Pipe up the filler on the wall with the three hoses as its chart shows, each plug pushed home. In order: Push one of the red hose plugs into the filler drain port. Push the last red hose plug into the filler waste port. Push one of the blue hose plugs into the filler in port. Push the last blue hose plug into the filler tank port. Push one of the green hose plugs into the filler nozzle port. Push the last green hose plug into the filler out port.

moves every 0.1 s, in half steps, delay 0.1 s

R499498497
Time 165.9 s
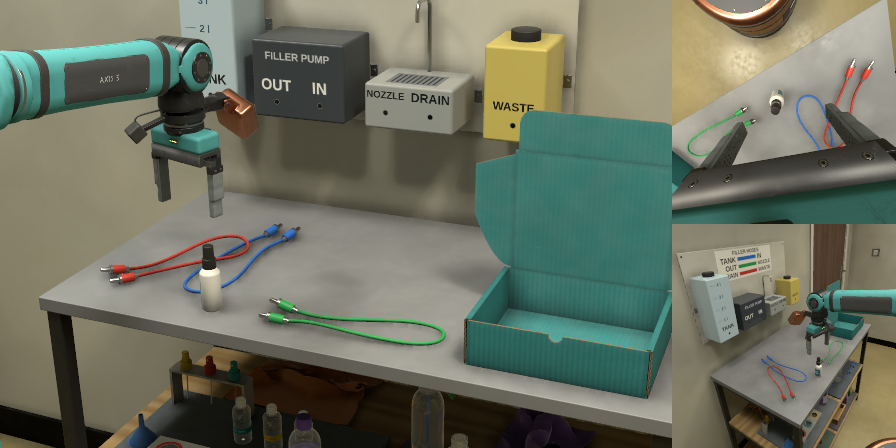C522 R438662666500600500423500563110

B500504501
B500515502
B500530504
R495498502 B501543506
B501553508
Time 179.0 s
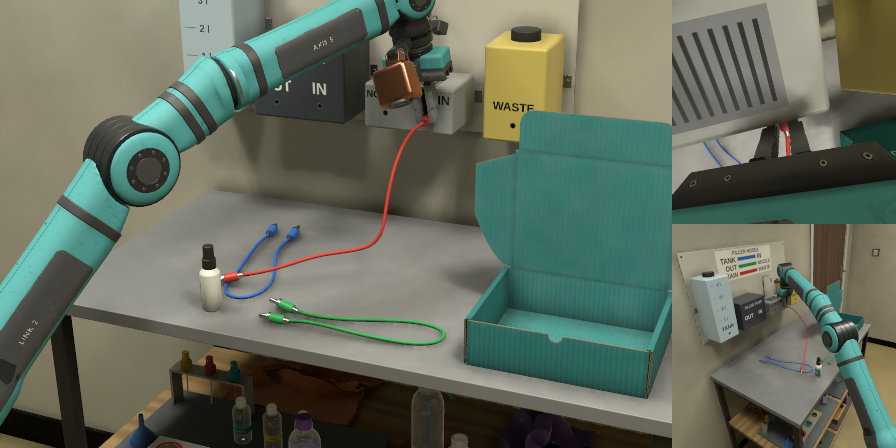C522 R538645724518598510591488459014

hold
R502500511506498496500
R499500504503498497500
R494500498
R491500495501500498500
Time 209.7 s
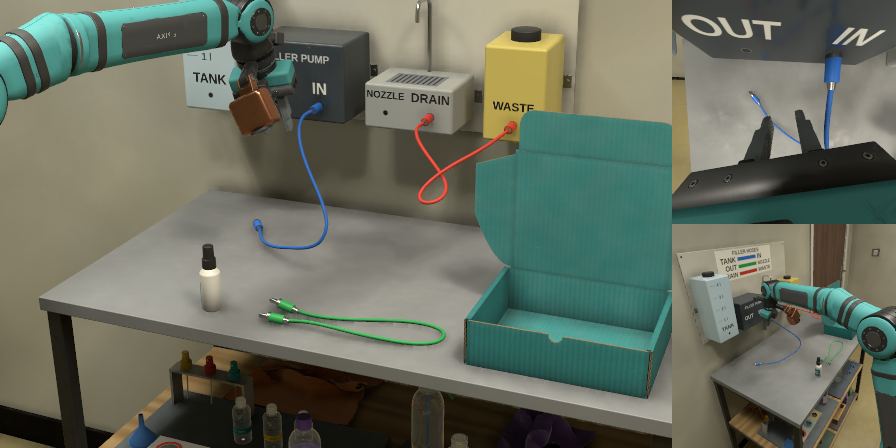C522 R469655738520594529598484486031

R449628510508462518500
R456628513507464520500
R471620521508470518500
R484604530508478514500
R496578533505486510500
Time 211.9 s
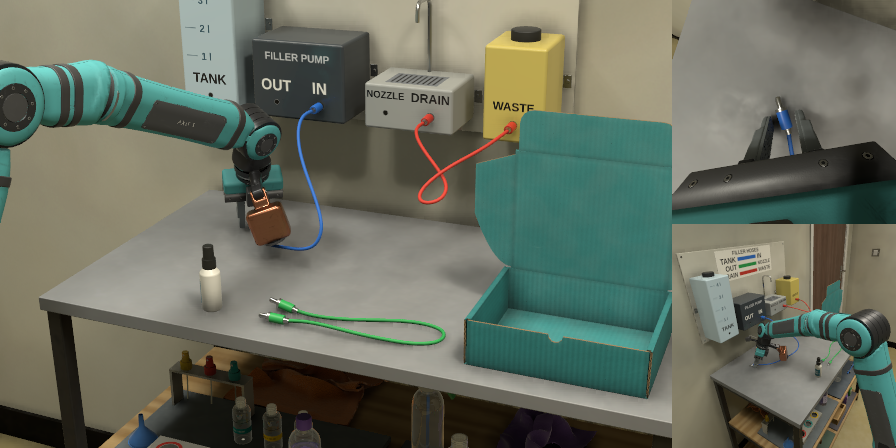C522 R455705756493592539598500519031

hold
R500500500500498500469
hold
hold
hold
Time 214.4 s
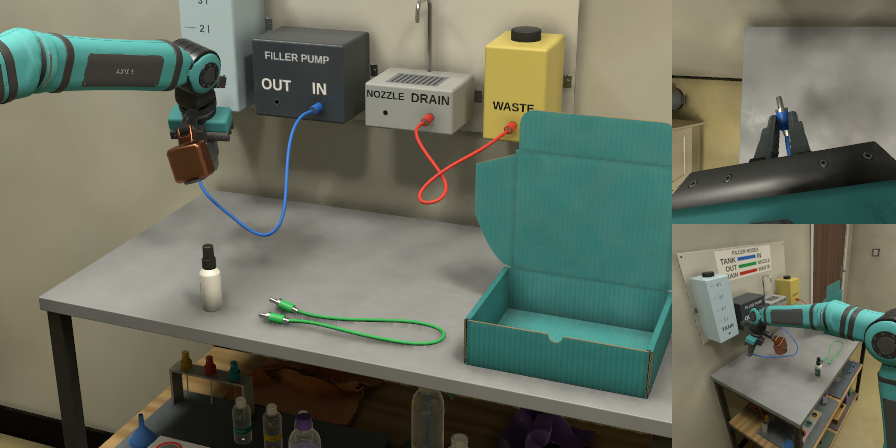C522 R434671752502592539598505483014

R461382500515532551500
R478398524513526546500
R497420546510518536500
R512448554507510522500
R516470547
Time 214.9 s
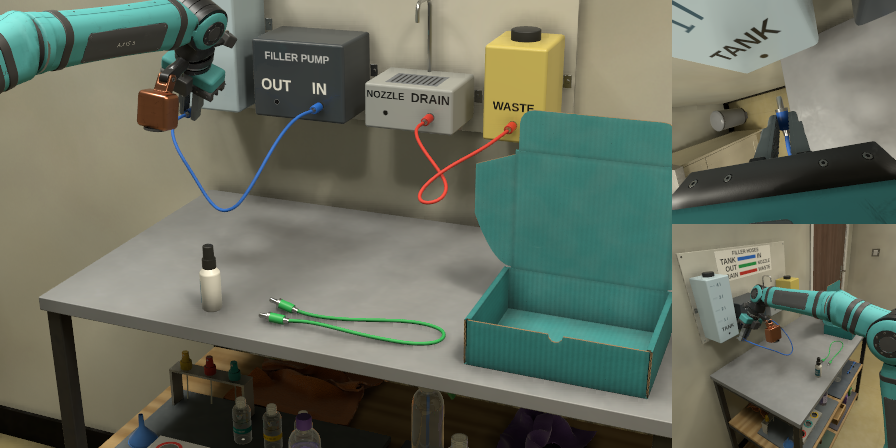C522 R428647757481585549584540464014

R513486528503502503500
hold
hold
R500496496500500500500
hold
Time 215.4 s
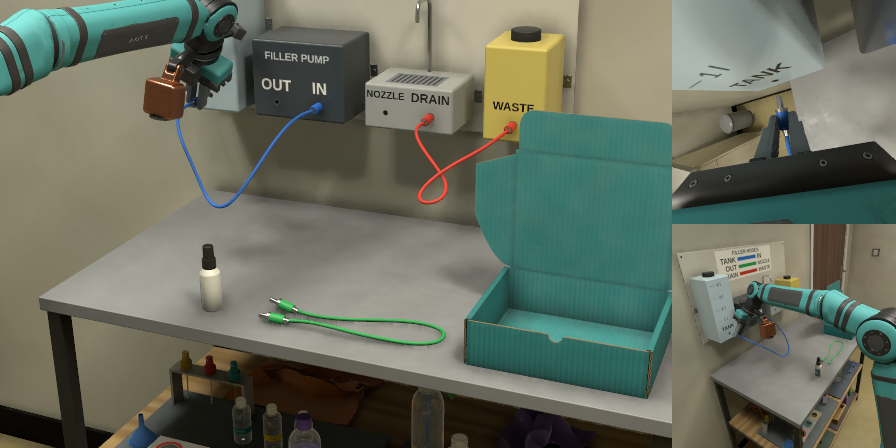C522 R430645762480584550583542463014

hold
hold
R503496508503500499500
R506496517503502499500
R509498521503502499500
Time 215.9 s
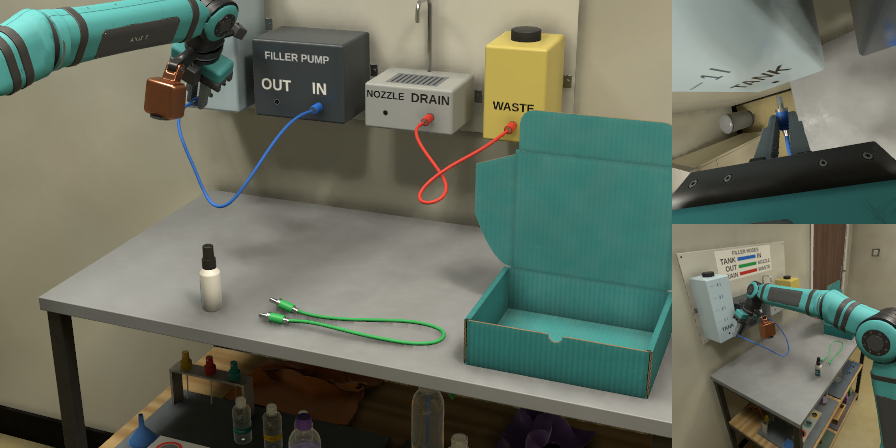C522 R431645763480584551583542463014

R508498518
R508498514
R506496513
R506498513
R506496513
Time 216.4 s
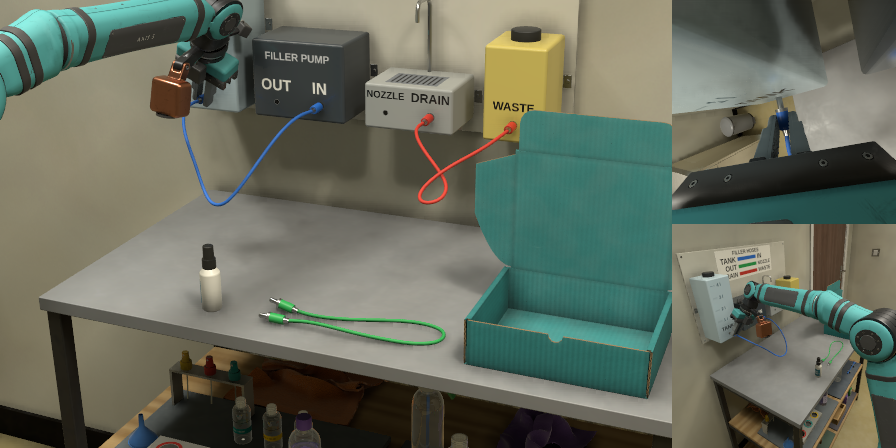C522 R433645767480584551583542463014

R505496510503502499500
hold
hold
hold
hold
R505496508
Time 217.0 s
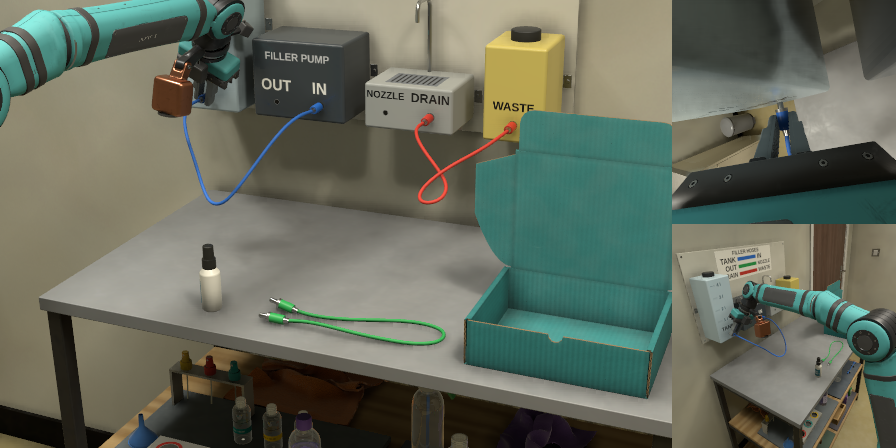C522 R433645769480584551583542463014

R509496516503502497500
R511496521505502498500
R512496524
R512496524508504497500
R510496519
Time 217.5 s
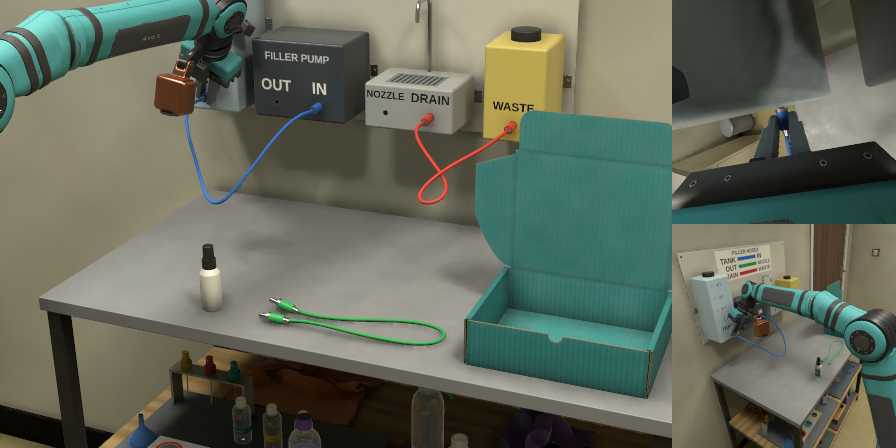C522 R434645770480584551583542463014

hold
hold
R506496511505504498500
R501496503503502499500
R500496496
R497496492500500500500
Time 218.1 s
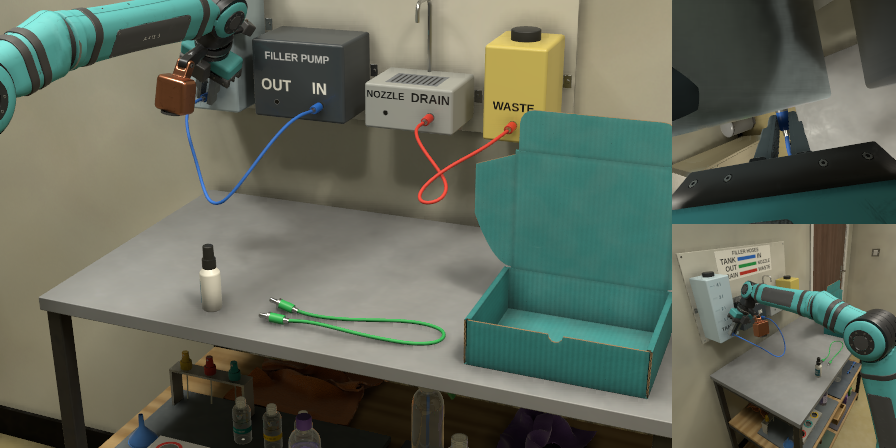C522 R434645770480584551583542463014

hold
hold
R498496493
hold
hold
R499496497500500500500
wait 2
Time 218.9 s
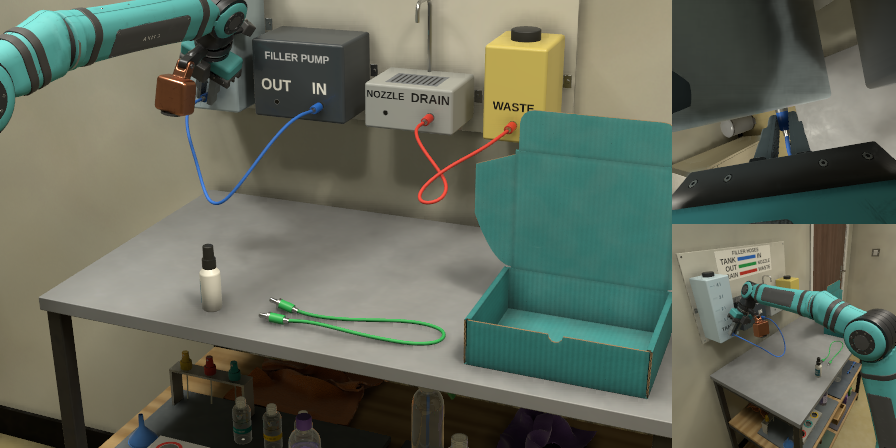C522 R434645770480583551583542463014

hold
R499498497
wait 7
R499498497500500500517
hold
hold
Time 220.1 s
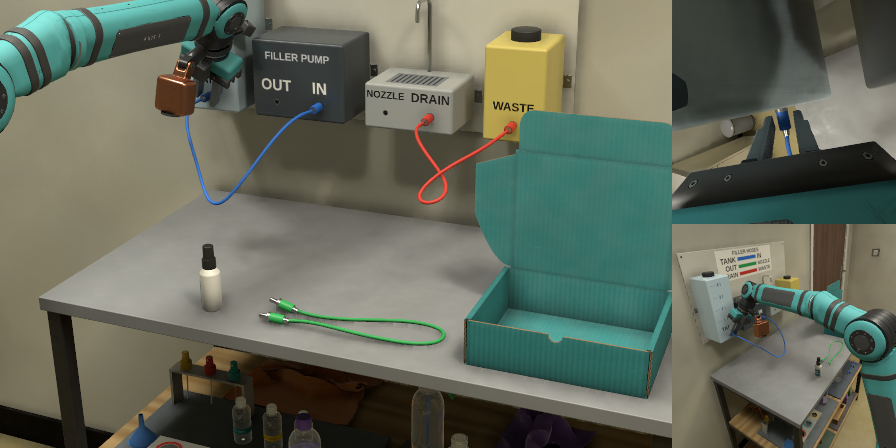C522 R434645770480583551583543463031

hold
R500496496
R499484474500496496500
R502472445497492490500
R513472411495482479500
R525486390493472469500
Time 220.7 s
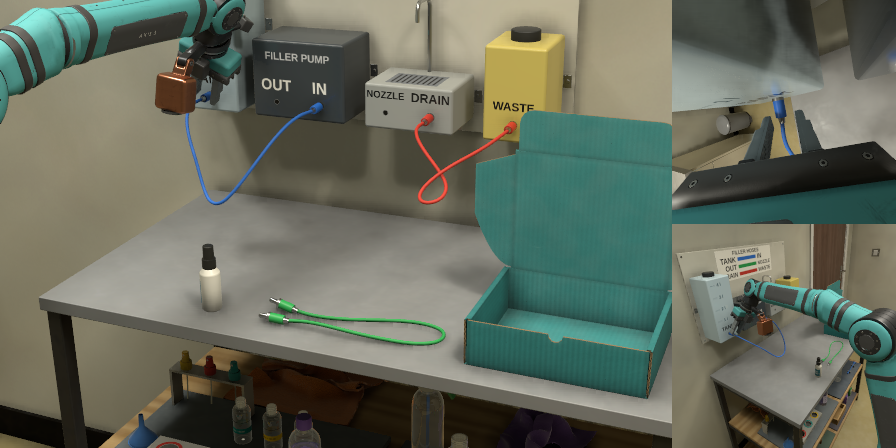C522 R434642764482585550586539466031

R536506379490464460500
R540522378487462454500
R546536381484460451500
R549544384482458452500
R551548385480456456500
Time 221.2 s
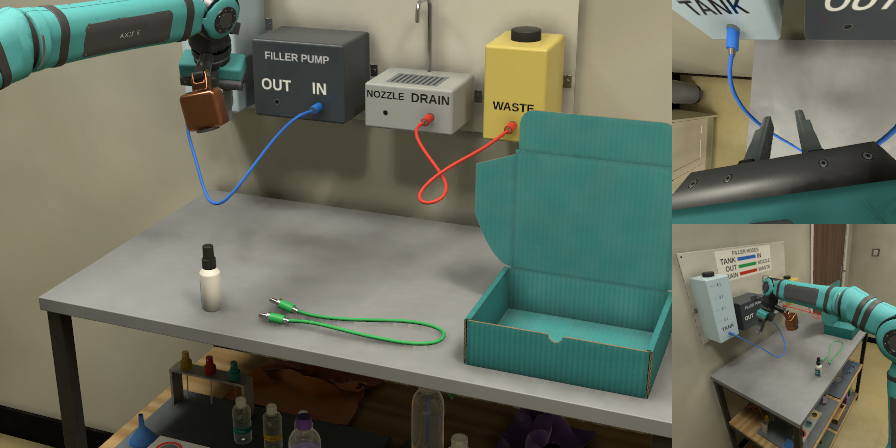C522 R444646736499592539600504493031

R551550385480456462500
R551550383479456471500
R551552383480456479500
R551552385483454489500
R551552385484454496500
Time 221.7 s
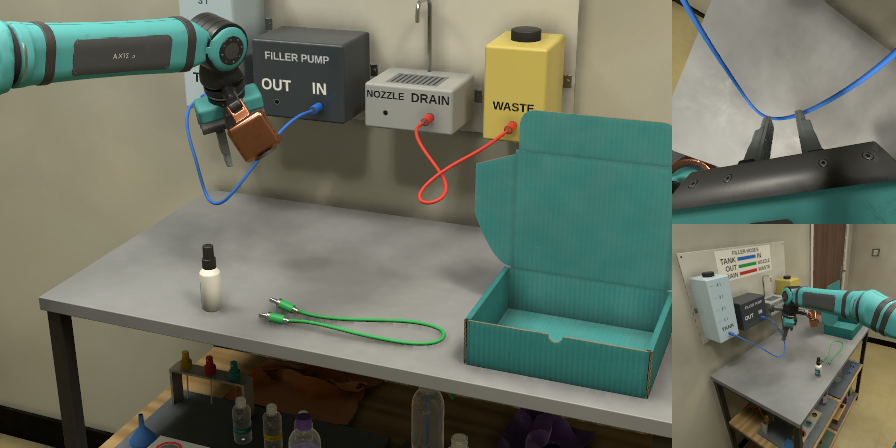C522 R456659709510596527593482531031

R551552385488454504500
R550552386490454509500
R549552388494456517500
R547552389497456520500
R543556392498456523500
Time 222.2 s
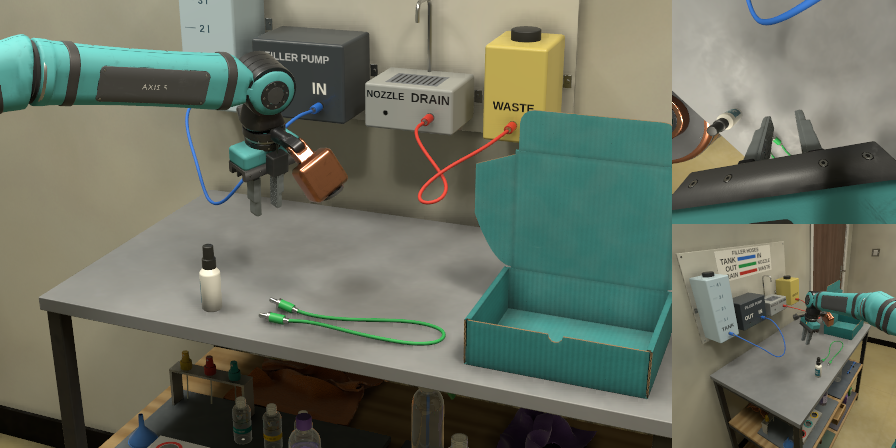C522 R469671682494598521575491565031

R541560398500458522500
R533562414502464518500
R524562432501470513500
R510556457501478509500
R502546477500486504500
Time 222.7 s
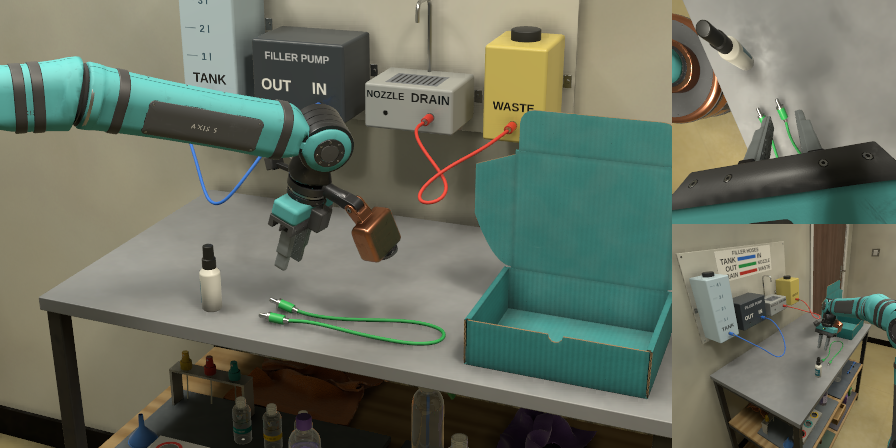C522 R477687661473595517552500585031

R499528491499494502500
hold
R498500499
hold
hold
R495514502
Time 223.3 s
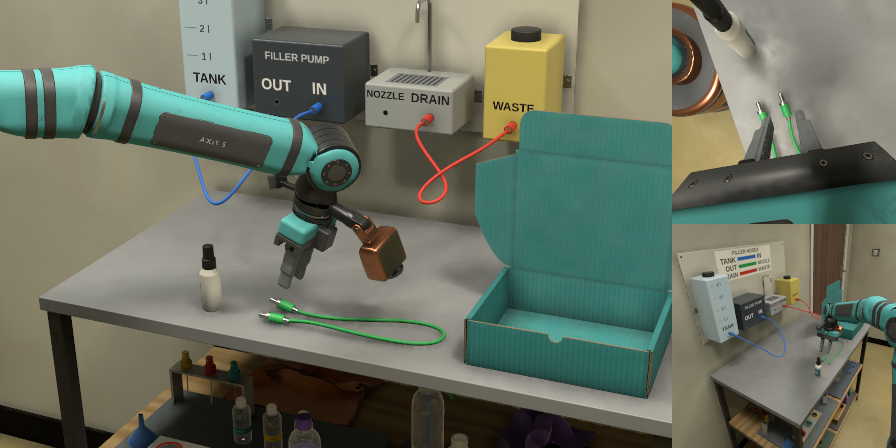C522 R478692659471594516549501587031

R492532503
R492544505
R492544503
R492540503
R492532503
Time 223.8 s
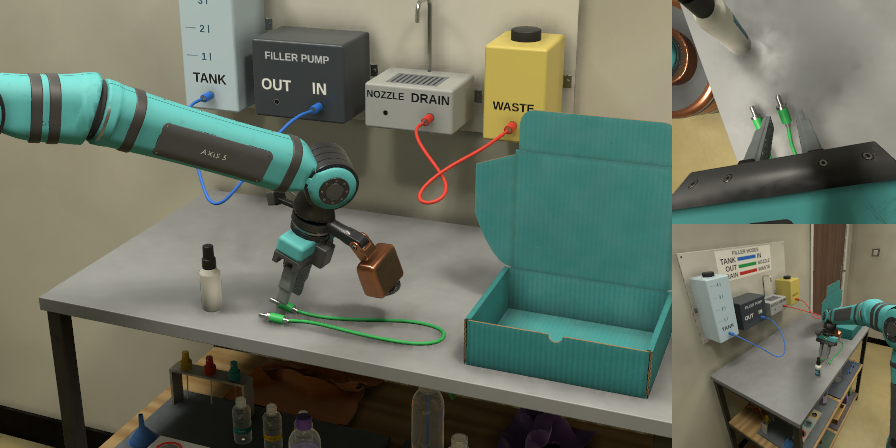C522 R477701660471594516548501587031

R493524502
R494518500
R496510500
hold
R497498501500500500469
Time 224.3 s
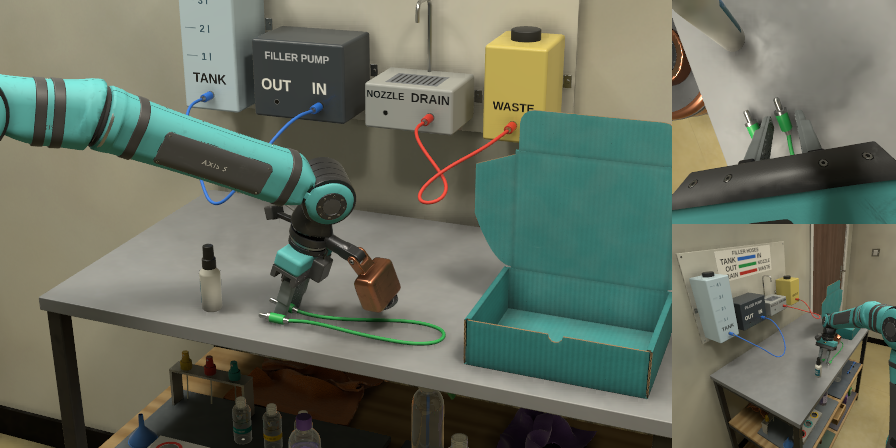C522 R476706660471594516549500587031

hold
hold
hold
R498494499
R501478498
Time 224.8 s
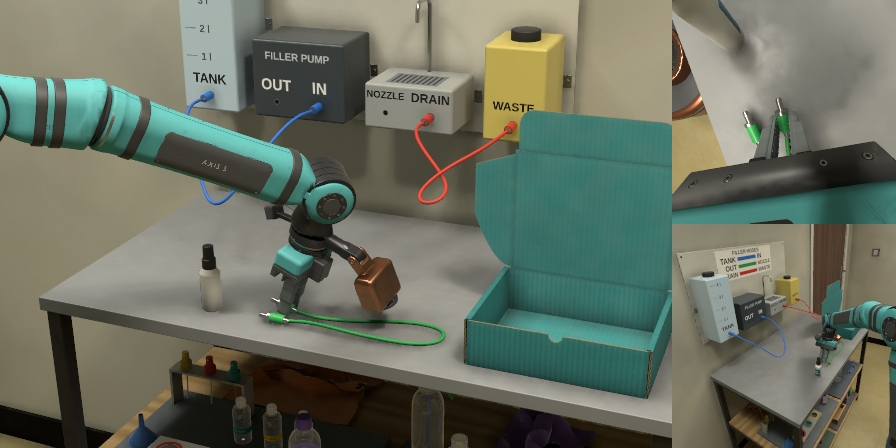C522 R476706661471594516549501587014

R503458497
R503446497
R501448496
R501466498
R498484499
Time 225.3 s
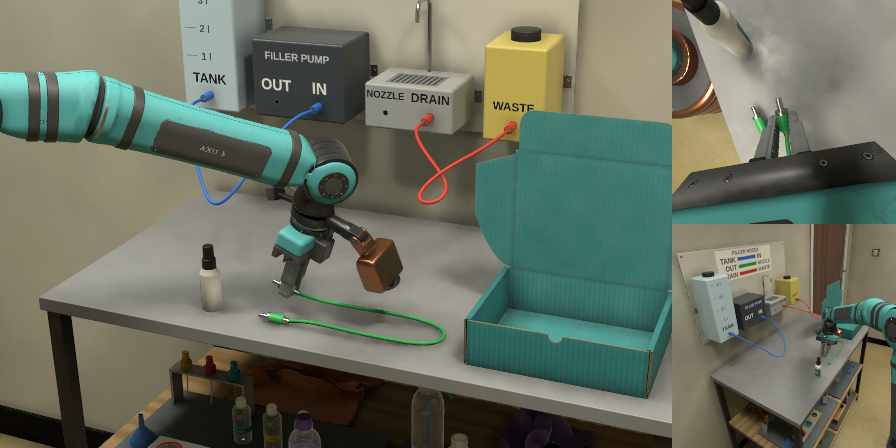C522 R477696660471594516549500587014

hold
hold
R504472501498506495500
R514448508495516490500
R534426517493532480500
R554424527493546474500
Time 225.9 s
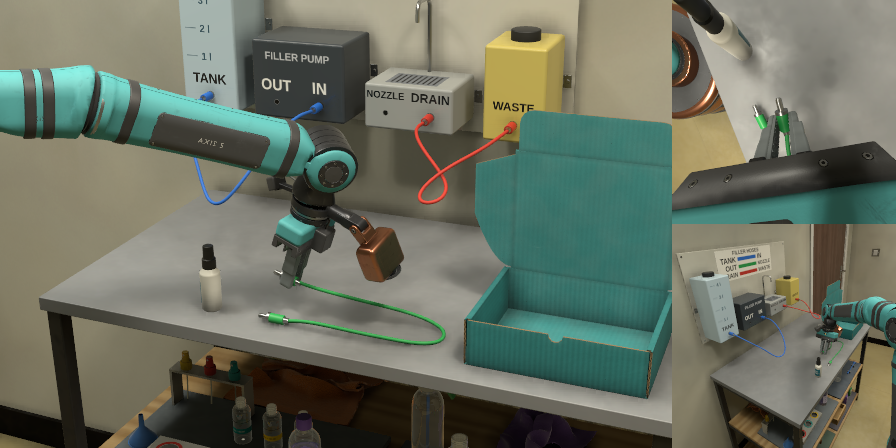C522 R478692661474595516552500585014

R572428536494554466500
R580436543497558463500
R581440550502560462500
R577440555505562465500
R567438566508562473500
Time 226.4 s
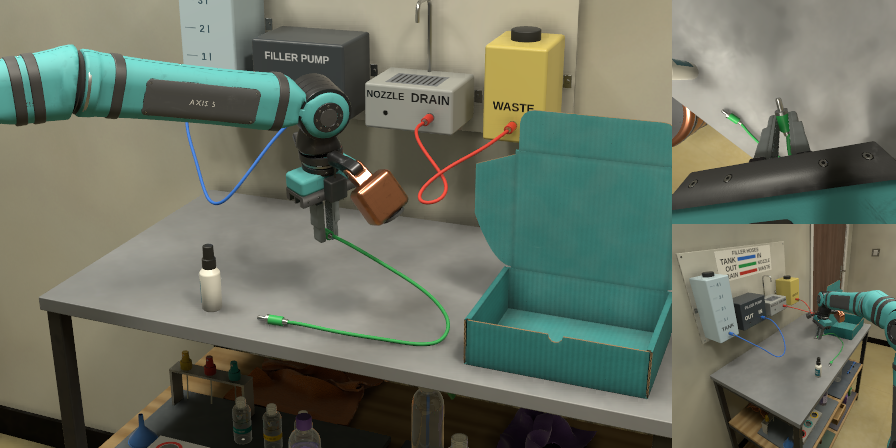C522 R495675669507598516582485555014

R554438576509564482500
R537436587509562493500
R524436593508560501500
R513436599505558508500
R507438604504556512500
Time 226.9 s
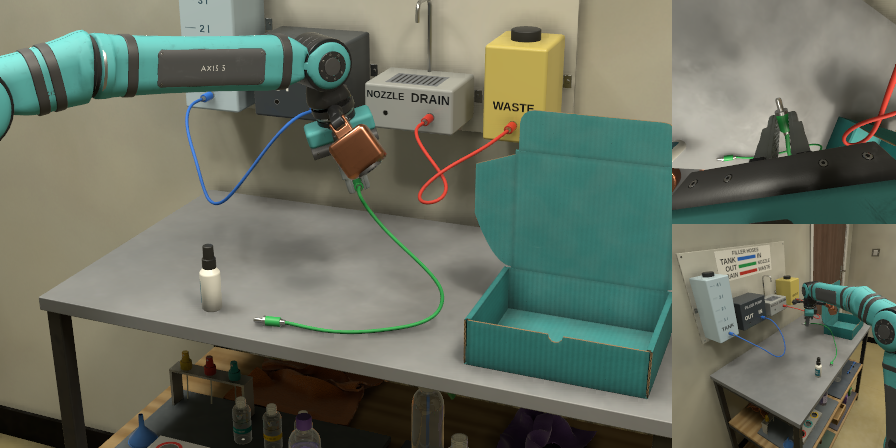C522 R507661688526596512596473506014

R509444606504550512500
R512448608505544510500
R518456599503534508500
R520466587502524505500
R521476568501514503500
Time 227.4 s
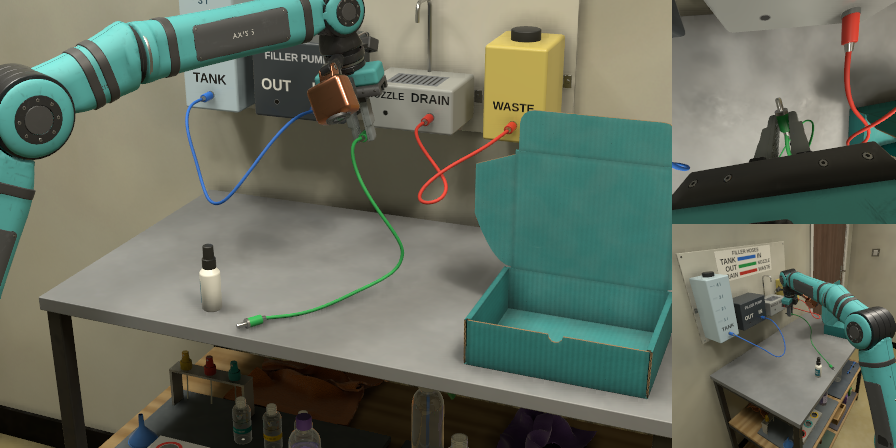C522 R511648713522598505592481467014

R517484550502508501500
R508490529
hold
hold
hold
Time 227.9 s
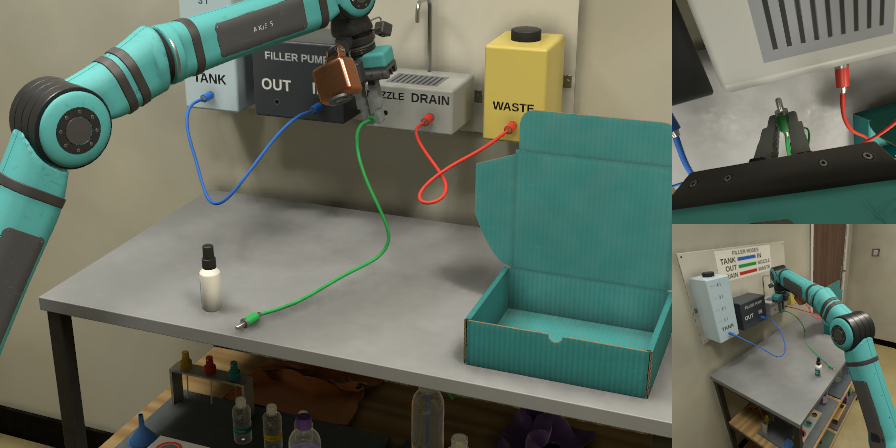C522 R514645724521598504590483460014

hold
hold
R503500508500502500500
R507502516
R510502519
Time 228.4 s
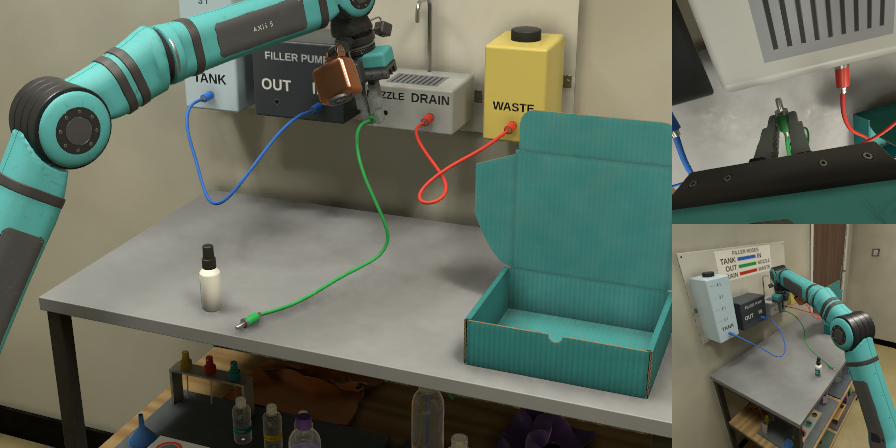C522 R515645725521598505590483460014

R506498517
R503494514
R503496514
R505496515501500498500
R505498515
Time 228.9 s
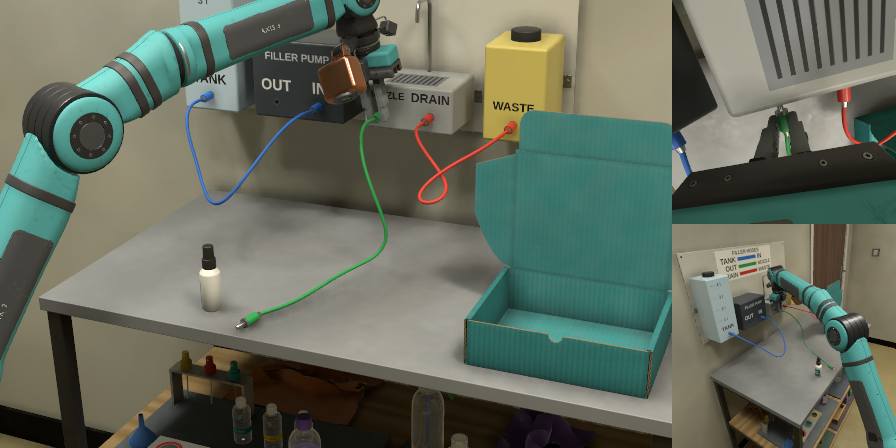C522 R517646729521598504590483459014

hold
hold
hold
R505494515505500498500
R508494523
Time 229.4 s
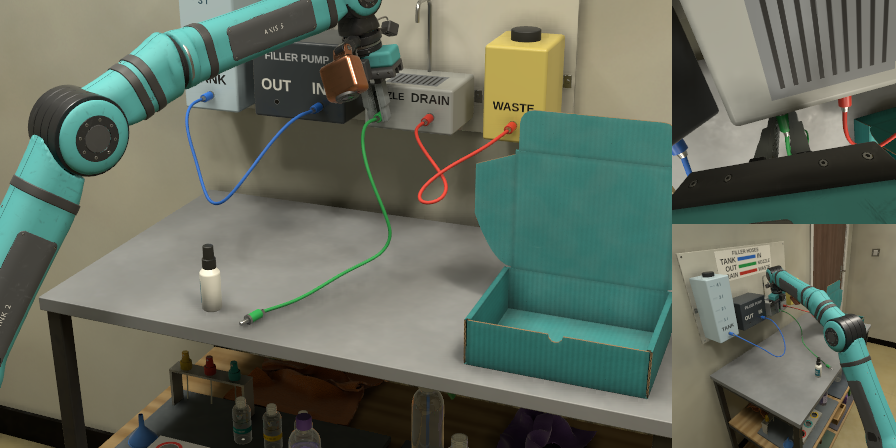C522 R517646730520598504590483460014

R513494528506500496500
R512494526506498496500
R511494528
R512496526509500493500
hold
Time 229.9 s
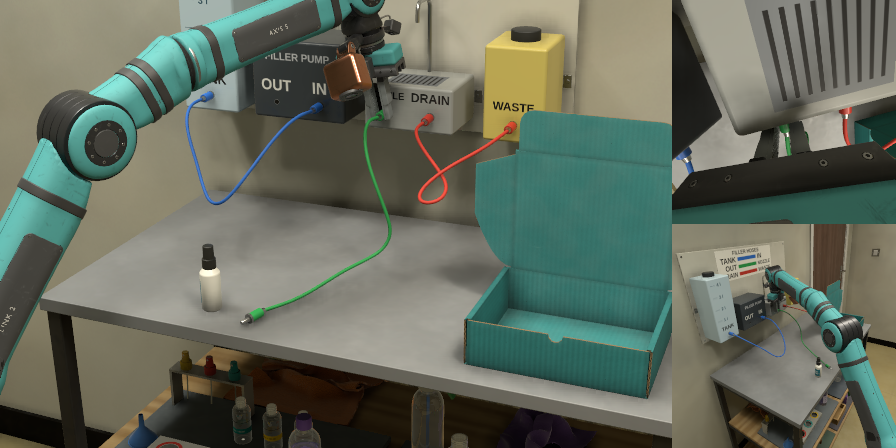C522 R518646733520598504590484460015

hold
hold
R505494510504500495500
R501494503503500497500
R497494497501500498500
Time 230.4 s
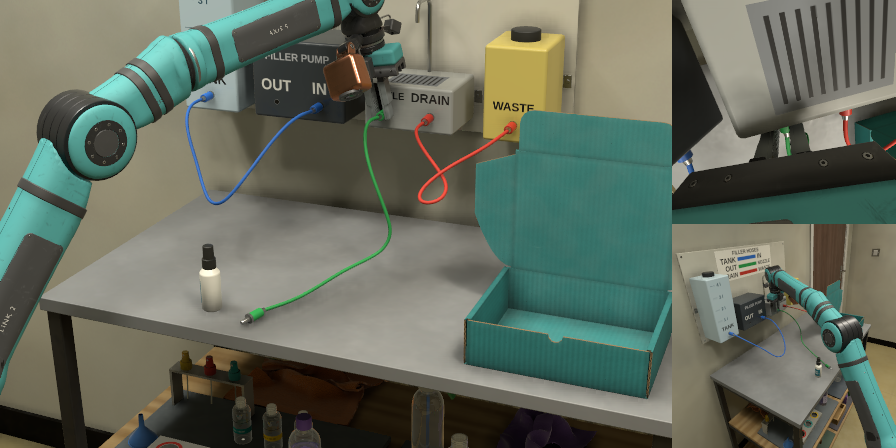C522 R518646733520598504590483460014

R494494493
R494494493498500499500
hold
hold
R494496493500500500500
hold
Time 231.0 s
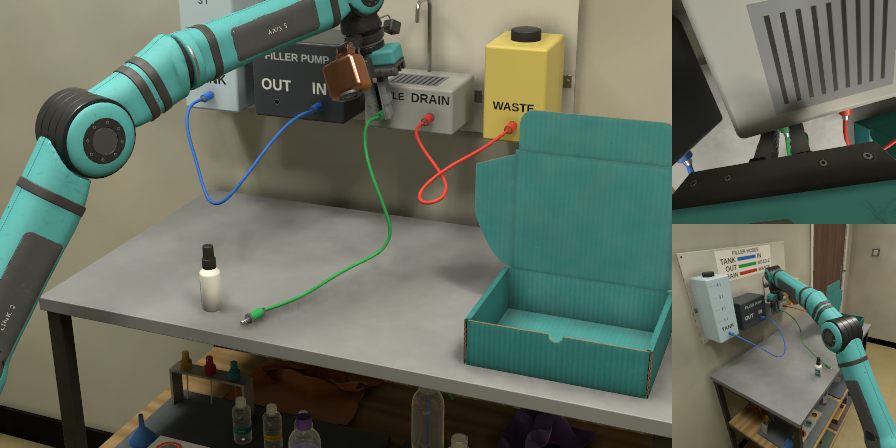C522 R518646733521598504590483460014

R494494493
R496496499
hold
R497496497500500500500
hold
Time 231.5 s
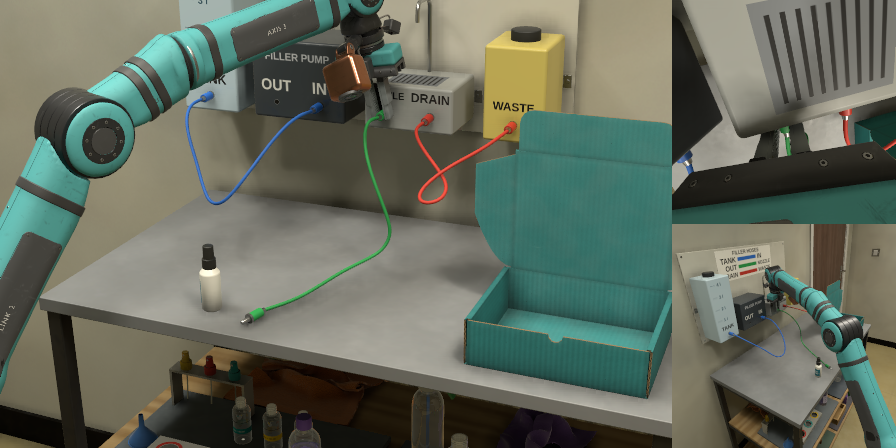C522 R518646733521598505590483460014

R498496499
hold
hold
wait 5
R498498499500500500517
hold
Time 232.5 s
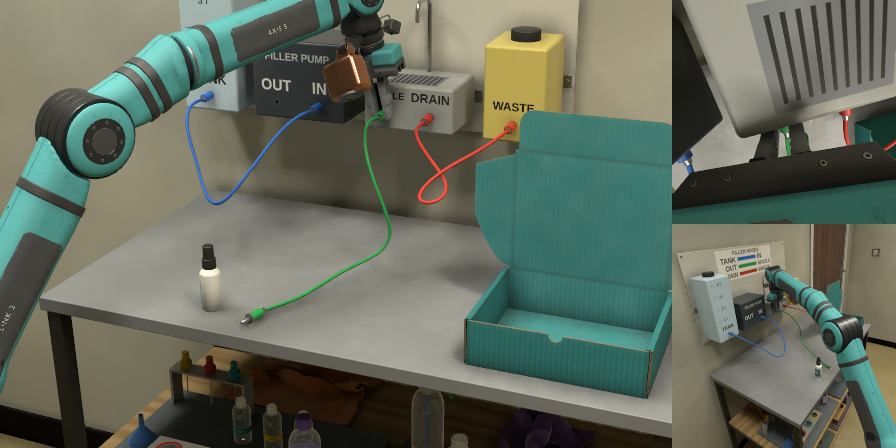C522 R518646733521598505590483460014

hold
hold
R494494498
R483482478496492499500
R470470456494480500500
R452468430494460498500
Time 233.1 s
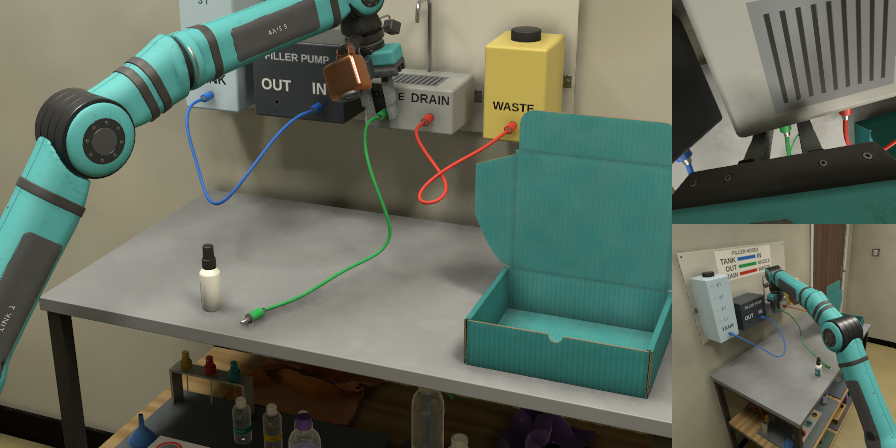C522 R518646732520598504591483461031

R444482418493442495500
R437502412493428491500
R438520416492422488500
R442538418491420486500
R445546421489420485500
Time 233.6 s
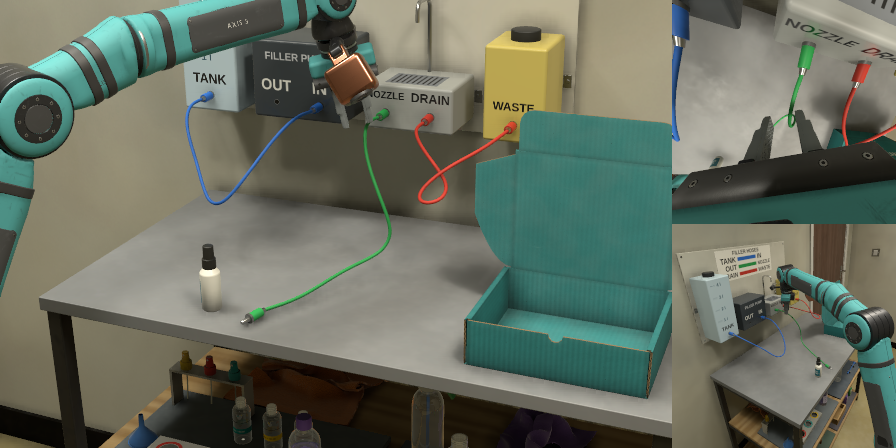C522 R506644713522597509597477509031

R444548423486420486500
R444548423483420489500
R443550420481420493500
R443550420477420498500
R442550422475420503500
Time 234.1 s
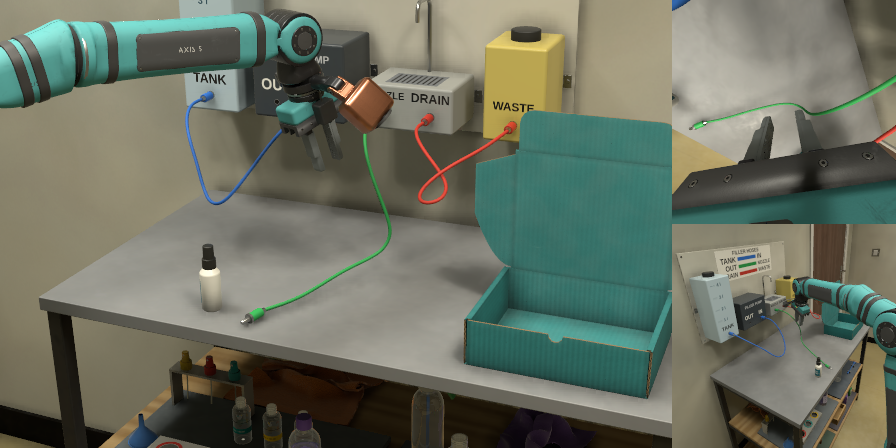C522 R493656694524596514567473569031

R442550422474420507500
R440550421473420513500
R441546419473420520500
R443548420474420524500
R442550422476420529500
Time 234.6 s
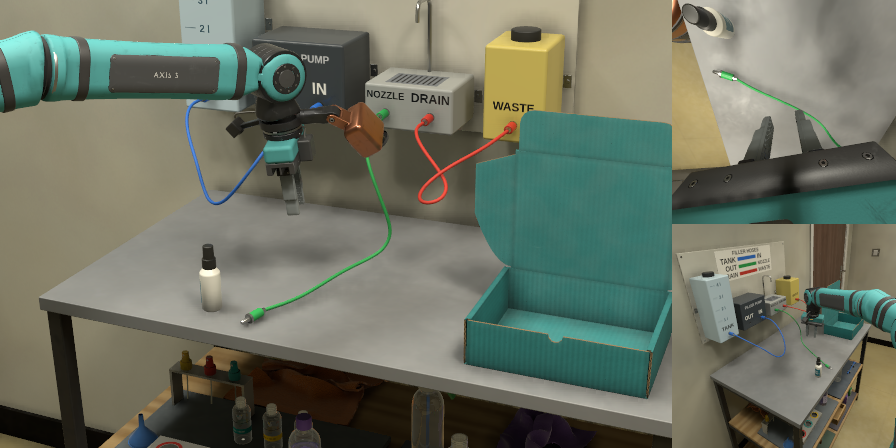C522 R479669675510599505508494599031

R443554425480422531500
R446556428483426532500
R455558440487436529500
R462558453492448527500
R475554469495464519500
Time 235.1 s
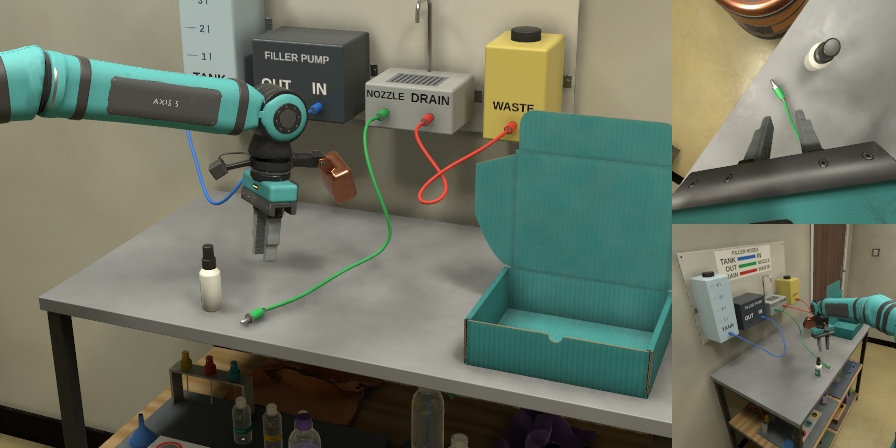C522 R467683658488598487448504585031

R486546482498476512500
R493528491
R495510496499496502500
hold
hold
